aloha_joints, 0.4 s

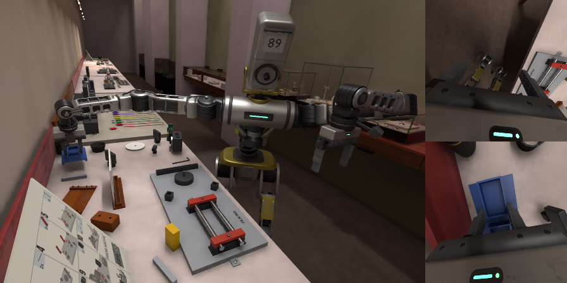R joints 70 94 -76 46 -100 89 96, 184 -780 898, -22 -15 -96, -60 80 1, 46. L joints 122 51 -99 111 -65 97 -89, 380 199 1052, 0 0 -100, 50 -87 0, 110. Torso joints 356. Base. Camera 1021 -115 1354, -92 -7 -38, -10 99 7
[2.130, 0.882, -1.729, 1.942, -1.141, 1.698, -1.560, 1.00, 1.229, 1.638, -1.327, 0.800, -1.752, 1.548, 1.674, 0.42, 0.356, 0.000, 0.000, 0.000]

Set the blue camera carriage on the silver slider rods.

[2.130, 0.883, -1.728, 1.941, -1.141, 1.700, -1.561, 1.00, 1.409, 1.807, -1.253, 1.233, -1.853, 1.687, 1.376, 0.34, 0.356, 0.000, 0.000, 0.000]
